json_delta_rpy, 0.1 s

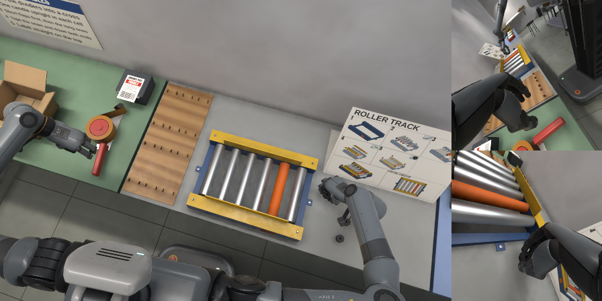R 472 -472 53, 0 0 -100, 75 66 0, 19, tips 16 28 123, 25 64 124, 6 64 124, -13 40 61. L 400 382 210, 1 1 -100, 0 100 1, 43, tips 17 -17 124, 26 -76 125, 6 -76 125, -13 -40 66. Base. Camera 121 -177 1221, 35 8 -93, 21 -98 -1

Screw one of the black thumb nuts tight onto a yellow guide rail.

{"right": {"position": {"x": 16.1, "y": 9.4, "z": 12.1}, "rotation": {"roll": -0.1, "pitch": -0.1, "yaw": 4.2}, "grip": 0.05, "thumb": {"thumb_x": 0.0, "thumb_y": -2.1, "thumb_z": 2.1}, "index": {"index_x": 0.0, "index_y": 1.0, "index_z": 1.0}, "middle": {"middle_x": 0.0, "middle_y": 2.0, "middle_z": 1.3}, "ring": {"ring_x": 0.0, "ring_y": 1.0, "ring_z": -1.4}}}
